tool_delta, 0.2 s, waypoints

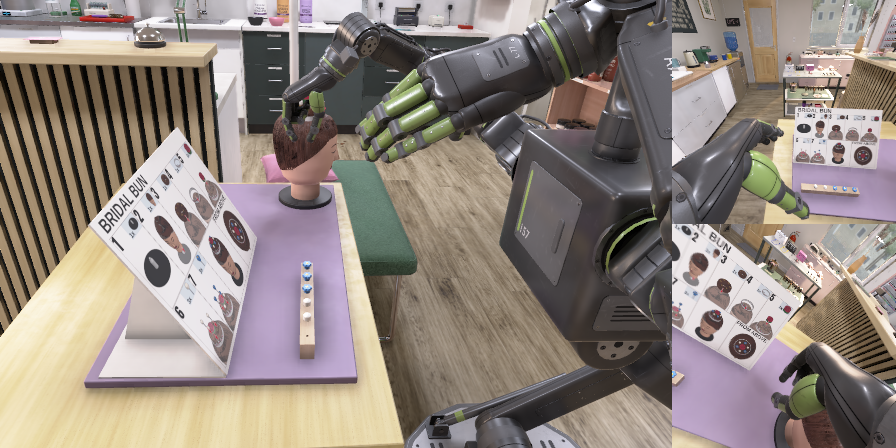R -60 293 927, -1 100 -1, -100 -1 0, 8, tips 15 31 125, 15 63 125, 7 44 74, -10 40 66, -21 39 60. L 90 146 488, -33 80 51, 90 10 42, 96, tips 15 12 123, 21 -106 124, 4 -106 125, -13 -107 122, -28 -104 102. Base. Camera 1285, 2 47 88, 100 -3 0

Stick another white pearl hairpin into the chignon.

R547496522500497488501t500500499i500500500m500500500r500500500l500500500 L500500500500500500500
